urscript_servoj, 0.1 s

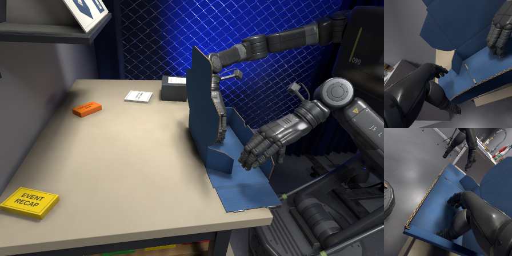R joints 73 19 -76 62 102 -64 -56, 543 -17 819, -4 2 -100, 1 100 2, 81, tips 15 -1 124, 20 95 125, 4 95 125, -12 95 121, -27 96 106. L joints 31 34 -32 122 13 -91 47, 487 201 866, 14 1 -99, -98 -12 -14, 96, tips 15 9 124, 21 -103 125, 4 -103 126, -13 -103 122, -28 -101 104. Torso joints 269. Base. Camera 780 648 1234, -19 -84 -50, -98 18 8
servoj([1.2655, 0.3268, -1.3283, 1.0782, 1.7726, -1.1225, -0.9813]) # right
rq_move(39) # right
set_thumb([0.015, -0.001, 0.124]) # right
set_index([0.020, 0.095, 0.125]) # right
set_middle([0.004, 0.095, 0.125]) # right
set_ring([-0.012, 0.095, 0.121]) # right
set_little([-0.027, 0.096, 0.106]) # right
servoj([0.5356, 0.5938, -0.5595, 2.1258, 0.2331, -1.5820, 0.8199]) # left
rq_move(0) # left
set_thumb([0.015, 0.009, 0.124]) # left
set_index([0.021, -0.103, 0.125]) # left
set_middle([0.004, -0.103, 0.126]) # left
set_ring([-0.013, -0.103, 0.122]) # left
set_little([-0.028, -0.101, 0.104]) # left
set_torso([0.269])
set_base([0.000, 0.000, 0.0000])

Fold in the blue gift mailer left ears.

servoj([1.2393, 0.3115, -1.3260, 1.0427, 1.7653, -1.1085, -1.0139]) # right
set_index([0.021, 0.095, 0.125]) # right
set_little([-0.027, 0.097, 0.106]) # right
servoj([0.5219, 0.5834, -0.5701, 2.0898, 0.2262, -1.5568, 0.8177]) # left
set_ring([-0.013, -0.103, 0.121]) # left
set_little([-0.028, -0.103, 0.103]) # left
set_base([0.000, 0.000, 0.0001])
